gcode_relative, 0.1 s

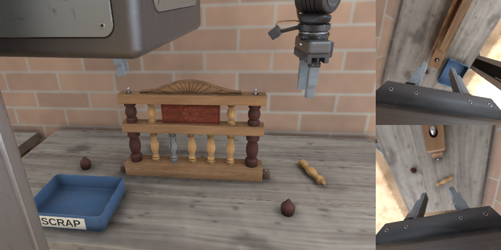R 537 -343 270, 0 0 -100, 98 20 0, 55. L 485 120 319, 1 -13 -99, -95 -32 3, 55. Camera -212 -256 495, 88 26 -41, 26 -96 -4

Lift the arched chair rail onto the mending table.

T1 G91 G1 X0.5 Y0.6 Z0.4 A-0.1 B0.1 C-0.5 S55.0
T2 G91 G1 X4.0 Y-22.9 Z5.8 A0.7 B0.1 C-1.6 S54.7
